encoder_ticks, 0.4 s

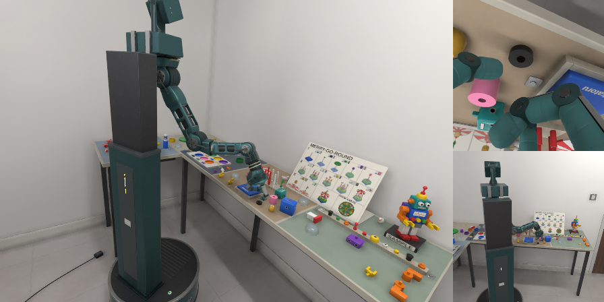R joints 79 26 74 -13 -66 -132, 198 -507 851, 29 -4 -96, 48 87 11, 43, tips 0 -35 144, -19 -11 99, -29 16 153. Torso joints 726. Base. Camera -745 -844 1391, 82 47 -32, 52 -85 9
2946,2345,2888,1902,1302,551,43,0,-35,144,-19,-11,99,-29,16,153,726,0,0,2048

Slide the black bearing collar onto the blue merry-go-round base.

2945,2345,2881,1901,1308,553,42,0,-33,145,-19,-11,99,-28,16,153,726,0,0,2048
